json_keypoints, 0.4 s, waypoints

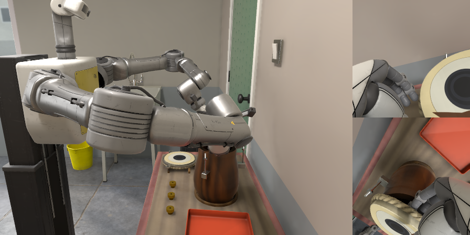R 594 -70 271, 1 98 -17, 0 -17 -98, 29, tips 15 28 134, 26 73 135, 6 72 136, -11 43 72. L 595 74 206, 1 -34 -94, -98 -20 6, 32, tips 15 -26 134, 25 -74 135, 6 -75 135, -11 -44 71. Base. Camera 481 -928 595, -4 96 -28, 100 4 -1
{"right": {"points": [592.7, -187.7, 292.3, 593.9, -65.3, 295.5, 593.8, -73.8, 247.3], "thumb": [14.8, 27.8, 134.1], "index": [25.8, 73.5, 135.5], "middle": [6.5, 72.4, 135.6], "ring": [-10.6, 43.5, 71.8]}, "left": {"points": [593.2, 114.9, 319.2, 569.0, 69.0, 207.9, 620.1, 79.3, 204.8], "thumb": [14.6, -26.4, 134.1], "index": [25.3, -74.5, 135.4], "middle": [6.4, -75.2, 135.3], "ring": [-10.8, -43.7, 71.0]}, "base": [0.0, 0.0, 0.000]}

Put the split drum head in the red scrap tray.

{"right": {"points": [592.2, -186.1, 296.2, 593.3, -64.7, 293.8, 593.2, -71.1, 257.1], "thumb": [16.2, 34.1, 134.1], "index": [25.9, 71.0, 135.5], "middle": [6.5, 62.5, 135.7], "ring": [-10.6, 43.5, 72.0]}, "left": {"points": [593.2, 114.6, 319.3, 569.2, 68.8, 208.0, 619.8, 78.9, 204.9], "thumb": [14.5, -27.0, 134.0], "index": [25.4, -74.5, 135.5], "middle": [6.4, -75.4, 135.4], "ring": [-10.8, -43.7, 71.1]}}
